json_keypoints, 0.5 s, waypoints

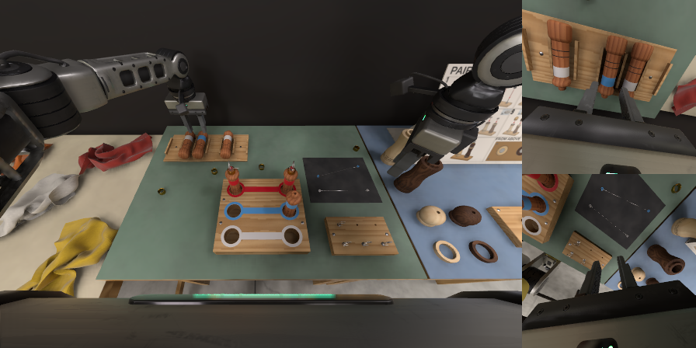R 340 -291 196, 0 0 -100, 77 -64 0, 30. L 595 225 77, 0 0 -100, 1 100 0, 39. Base. Head 0 55. Camera 112 0 487, 57 0 -82, 0 -100 0
{"right": {"points": [339.6, -290.4, 316.5, 320.6, -274.7, 196.4, 358.9, -306.9, 196.6]}, "left": {"points": [595.3, 225.1, 197.1, 595.3, 254.7, 77.1, 594.7, 196.0, 77.0]}, "base": [0.0, 0.0, 0.000], "head": [0.000, 0.959]}

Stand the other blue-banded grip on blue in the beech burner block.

{"left": {"points": [595.3, 223.8, 150.8, 594.8, 253.3, 30.9, 595.3, 194.6, 30.8]}}
